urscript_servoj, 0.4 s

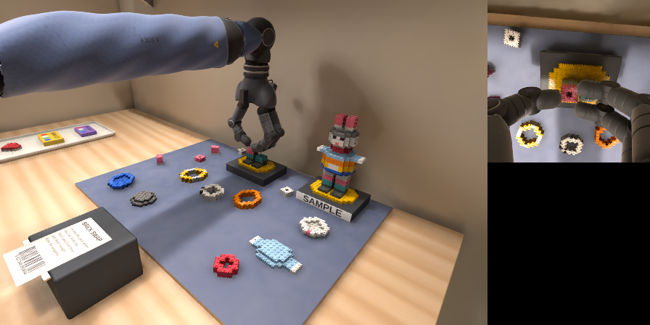R joints 34 -1 -5 62 15 -96 79, 938 -199 77, -1 1 -100, 1 -100 -1, 16, tips 0 -20 158, 15 19 160, -15 19 160. Torso joints 926. Base. Camera 417 -638 356, 67 60 -43, 68 -74 2
servoj([0.5988, -0.0260, -0.0788, 1.0793, 0.2678, -1.6836, 1.3744])
rq_move(227)
set_thumb([0.000, -0.020, 0.158])
set_index([0.015, 0.019, 0.160])
set_middle([-0.015, 0.019, 0.160])
set_torso([0.926])
set_base([0.000, 0.000, 0.0000])

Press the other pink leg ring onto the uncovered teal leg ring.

servoj([0.5581, -0.0510, -0.1637, 1.1564, 0.2920, -1.7245, 1.3983])
rq_move(223)
set_thumb([0.000, -0.022, 0.158])
set_index([0.015, 0.020, 0.160])
set_middle([-0.015, 0.020, 0.160])
set_base([0.000, 0.000, 0.0001])
